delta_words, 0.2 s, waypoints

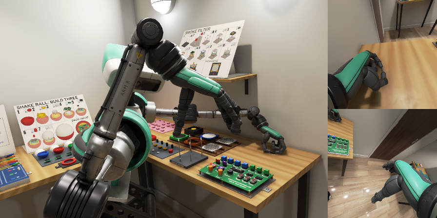R 73 159 501, 0 100 -1, 100 0 7, 96, tips 15 -12 123, 21 106 124, 4 106 125, -13 107 122, -28 104 102. L 459 488 1055, -23 88 -41, -85 3 53, 7, tips 18 -31 106, 18 -62 108, 7 -44 68, -10 -41 60, -22 -40 55. Base. Camera 486, -2 21 98, 100 9 0

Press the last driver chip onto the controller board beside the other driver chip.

R right 0 L up 3 away 1 tipaway 5 tipright 2 close 3t500498499i500503499m500500500r500500500l500500500 B500500500
